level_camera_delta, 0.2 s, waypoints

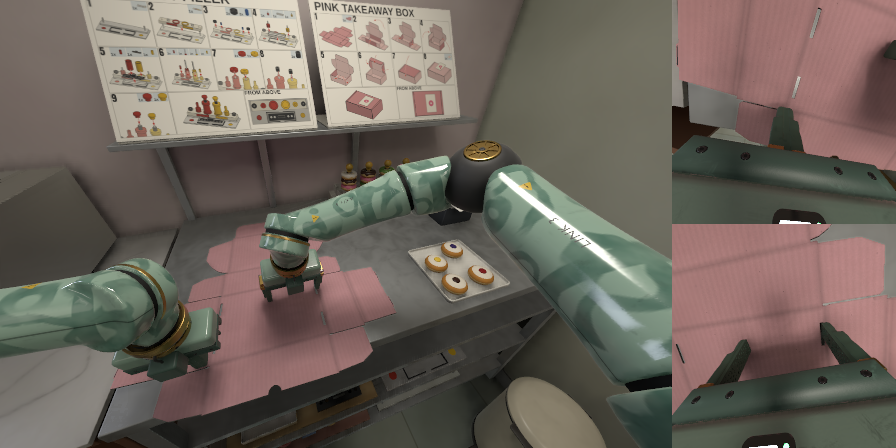R -99 426 341, -9 96 26, 94 0 33, 100. L -232 407 180, -5 99 16, 95 -1 31, 0. Base. Head -18 35. Camera 443, 0 57 82, 100 0 0

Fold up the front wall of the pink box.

R502507499499500500501 L538493477494501499500 B500500500
